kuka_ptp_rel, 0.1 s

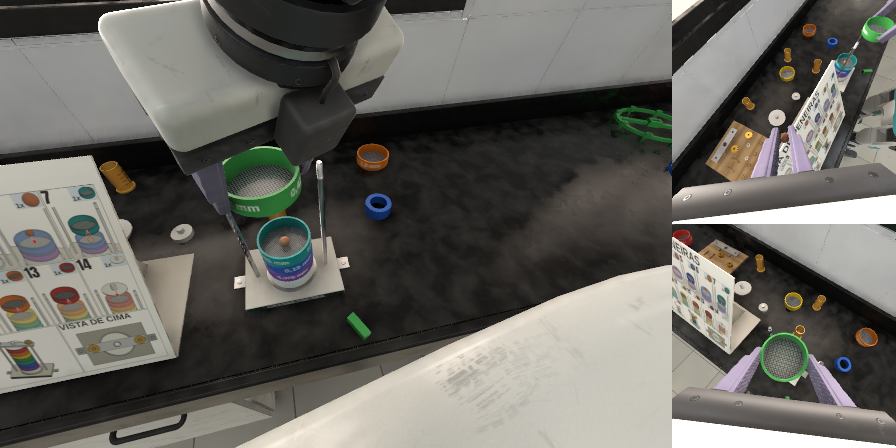R joints 137 29 -92 126 -74 78 82, 358 -36 1166, 48 14 -86, 30 -95 1, 81. L joints 112 60 -74 63 -68 106 -47, 516 387 1228, 24 -47 -85, -88 -47 0, 17. Torso joints 380. Base. Head -22 51. Camera 140 -29 1343, 59 -24 -77, -37 -93 0

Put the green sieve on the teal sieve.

R: PTP_REL {A1 0.95, A2 -2.96, A3 -1.83, A4 0.89, A5 -0.69, A6 -0.48, A7 6.81}
R: GRIP(76.1)
L: PTP_REL {A1 -0.01, A2 0.07, A3 0.01, A4 0.04, A5 0.02, A6 0.00, A7 -0.03}
L: GRIP(12.0)
